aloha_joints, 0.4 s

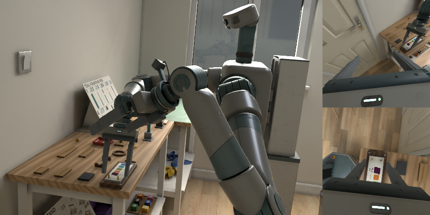R joints 81 2 -94 99 -102 67 8, 483 208 823, 0 34 -94, 100 0 0, 76. L joints -22 58 75 132 -83 91 -11, 392 522 1087, 76 -26 -59, -43 -89 -15, 128. Torso joints 641. Base. Camera 113 1365 1349, 18 -96 -22, -98 -19 7
[-0.385, 1.006, 1.302, 2.311, -1.444, 1.593, -0.192, 1.00, 1.422, 0.029, -1.645, 1.726, -1.779, 1.169, 0.146, 0.60, 0.641, 0.000, 0.000, 0.000]

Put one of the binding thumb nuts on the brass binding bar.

[-0.385, 1.006, 1.302, 2.313, -1.444, 1.593, -0.192, 1.00, 1.475, 0.122, -1.628, 1.881, -1.842, 1.213, 0.467, 0.60, 0.642, 0.000, 0.000, 0.000]
